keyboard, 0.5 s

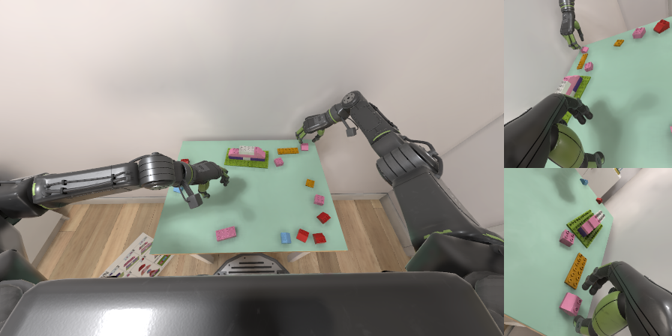R 248 542 530, 1 99 17, -100 1 1, 41, tips 15 19 124, 24 75 125, 6 75 125, -10 40 66, -22 39 59. L -122 502 267, 1 100 0, -69 0 -72, 54, tips 15 -12 124, 24 -81 125, 6 -81 125, -10 -40 66, -22 -39 60. Base. Head -1 55. Camera 1347, 0 82 57, 100 0 0

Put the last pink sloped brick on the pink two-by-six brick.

R> a1 f24 s1 e1 x14 thumb 1 8 -1 index -1 -3 0 middle 0 -3 0 little 1 1 0
